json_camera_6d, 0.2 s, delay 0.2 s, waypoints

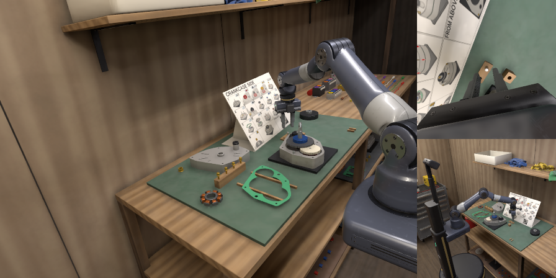R 382 -68 1305, 13 91 40, 99 -14 0, 30. Base. Camera 581, -13 -91 -40
{"arm": {"position": [0.382, -0.068, 1.305], "rotation": [-0.054, -0.398, 0.916, 0.990, -0.138, -0.001], "gripper": 0.030}, "base": [0.000, 0.000, 0.000]}

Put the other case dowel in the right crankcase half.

{"arm": {"position": [0.384, -0.056, 1.310], "rotation": [-0.054, -0.398, 0.916, 0.990, -0.138, -0.001], "gripper": 0.030}, "base": [0.000, 0.001, 0.000]}
